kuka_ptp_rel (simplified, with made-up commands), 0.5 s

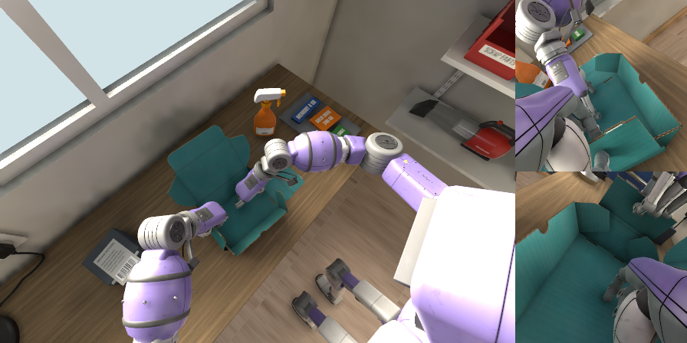R joints 105 21 -78 80 91 -60 -33, 546 53 810, 1 -1 -100, 9 100 -1, 41, tips 15 8 117, 15 85 118, 6 43 74, -10 40 66. L joints 116 55 -78 92 109 -76 -50, 524 202 899, -1 12 -99, -9 99 12, 0, tips 16 -32 108, 20 -48 108, 7 -45 63, -10 -43 55. Torso joints 328. Base. Camera 359 191 1577, 30 -27 -92, -64 -77 1

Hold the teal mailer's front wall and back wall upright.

R: PTP_REL {A1 0.04, A2 0.03, A3 0.02, A4 0.06, A5 0.00, A6 -0.03, A7 0.04}
R: GRIP(44.6)
R: SET_thumb({thumb_x -1.1, thumb_y 0.4, thumb_z 0.3})
L: PTP_REL {A1 0.75, A2 4.25, A3 3.21, A4 -3.22, A5 7.13, A6 -2.79, A7 -5.14}
L: GRIP(22.1)
L: SET_thumb({thumb_x -0.1, thumb_y 13.4, thumb_z -1.1})
L: SET_index({index_x -2.8, index_y -21.2, index_z -0.1})
L: SET_middle({middle_x 0.0, middle_y 1.1, middle_z 7.5})
L: SET_ring({ring_x 0.0, ring_y 1.0, ring_z 5.1})
